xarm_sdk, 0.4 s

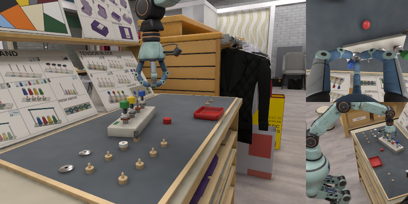R 573 -107 122, 0 1 -100, 44 90 1, 21, tips 0 -20 132, 15 9 132, -16 9 132. Base. Camera 228 502 221, 48 -85 -21, -87 -49 -4
arm.set_servo_cartesian([573.2, -107.1, 122.2, 179.5, 0.0, 154.2])
arm.set_gripper_position(128)
arm.move_thumb(0.0, -20.0, 132.5)
arm.move_index(15.3, 8.5, 132.3)
arm.move_middle(-16.2, 8.9, 132.2)
base.move(0.0, 0.0, 0.0)

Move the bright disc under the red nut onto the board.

arm.set_servo_cartesian([538.8, -143.9, 46.2, 179.6, -0.1, 137.1])
arm.set_gripper_position(38)
arm.move_thumb(0.0, -18.3, 131.1)
arm.move_index(12.3, 6.5, 130.3)
arm.move_middle(-13.7, 6.9, 130.2)
base.move(-0.1, 0.1, 0.0)
